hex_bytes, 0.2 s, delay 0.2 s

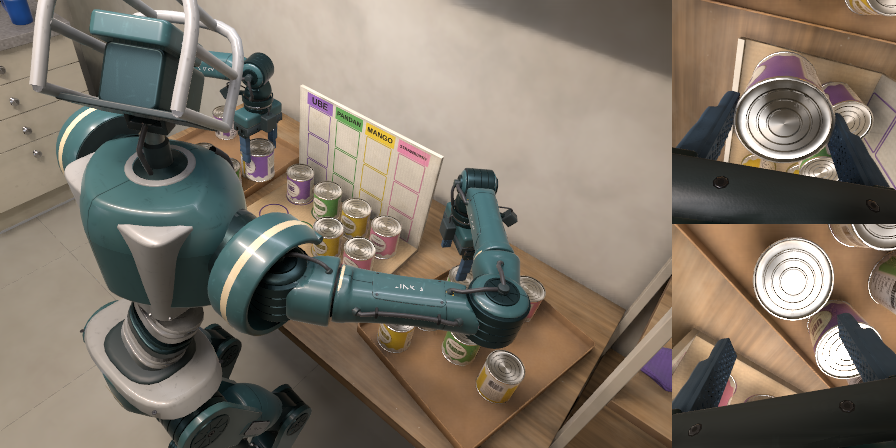R 310 780 713, 2 100 0, 16 0 -99, 87. L -141 715 984, -1 100 0, 65 1 76, 73. Base. Camera 914, 5 70 72, 100 -7 0

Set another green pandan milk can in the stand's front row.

8248088077F97EF81034C7CD7F280380781A7C56BC800800800
